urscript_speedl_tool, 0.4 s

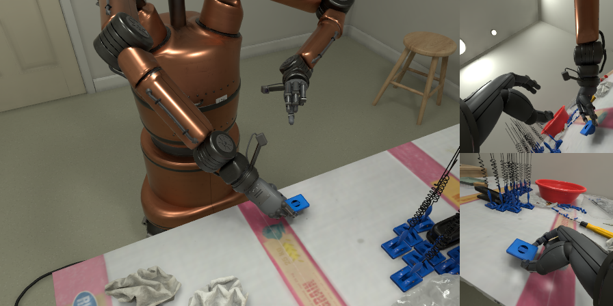R 133 646 541, 59 75 30, 43 3 -90, 21, tips 13 16 105, 13 60 105, 5 38 53, -8 37 47. L 146 511 709, -7 46 -88, 13 88 45, 50, tips 12 -8 104, 20 -70 105, 5 -71 105, -8 -34 55. Camera 678, 0 67 75, 100 0 0

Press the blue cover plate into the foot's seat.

speedl(in_tool([-0.017, -0.002, 0.016, -0.13, -0.13, -0.03]), a=5) # right
rq_move(238) # right
set_thumb([0.000, 0.000, 0.000]) # right
set_index([0.000, 0.000, 0.000]) # right
set_middle([0.000, 0.000, 0.000]) # right
set_ring([0.000, 0.000, 0.000]) # right
speedl(in_tool([0.000, 0.000, 0.000, 0.00, 0.00, 0.00]), a=5) # left
rq_move(97) # left
set_thumb([0.000, 0.000, 0.000]) # left
set_index([0.000, 0.000, 0.000]) # left
set_middle([0.000, 0.000, 0.000]) # left
set_ring([0.000, 0.000, 0.000]) # left
